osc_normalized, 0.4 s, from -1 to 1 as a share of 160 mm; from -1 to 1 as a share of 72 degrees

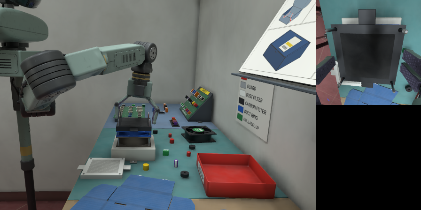R 572 -20 124, -11 0 -99, 99 1 -11, 120. Base. Camera 592 -880 366, 7 98 -21, 100 -6 3

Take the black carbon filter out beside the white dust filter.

[-0.045, 0.000, -0.031, -0.003, -0.002, 0.000, -1.00, 0.000, 0.000, 0.000]
